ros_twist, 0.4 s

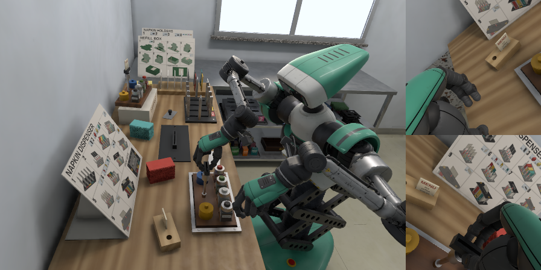R 573 54 163, 5 -2 -100, 96 -28 5, 12, tips 14 32 124, 23 60 125, 4 58 125, -10 43 56, -22 42 51. L 550 305 200, -1 -1 -100, -96 29 0, 35, tips 15 -22 124, 24 -72 125, 6 -72 125, -10 -40 66, -22 -39 59. Base. Camera 899 716 751, -35 -77 -53, -92 38 7

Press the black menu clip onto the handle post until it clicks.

right_twist: {linear: {x: 0.000, y: 0.000, z: -0.004}, angular: {x: 0.00, y: 0.00, z: 0.00}}
right_gripper: {position: 0.000}
right_thumb: {thumb_x: 0.000, thumb_y: 0.000, thumb_z: 0.000}
right_index: {index_x: 0.000, index_y: 0.000, index_z: 0.000}
right_middle: {middle_x: 0.000, middle_y: 0.000, middle_z: 0.000}
right_ring: {ring_x: 0.000, ring_y: 0.000, ring_z: 0.000}
right_little: {little_x: 0.000, little_y: 0.000, little_z: 0.000}
left_twist: {linear: {x: 0.000, y: 0.000, z: 0.000}, angular: {x: 0.00, y: 0.00, z: 0.00}}
left_gripper: {position: 0.034}
left_thumb: {thumb_x: 0.000, thumb_y: 0.000, thumb_z: 0.000}
left_index: {index_x: 0.000, index_y: 0.000, index_z: 0.000}
left_middle: {middle_x: 0.000, middle_y: 0.000, middle_z: 0.000}
left_ring: {ring_x: 0.000, ring_y: 0.000, ring_z: 0.000}
left_little: {little_x: 0.000, little_y: 0.000, little_z: 0.000}
cmd_vel: {linear: {x: 0.000, y: 0.000}, angular: {z: 0.000}}
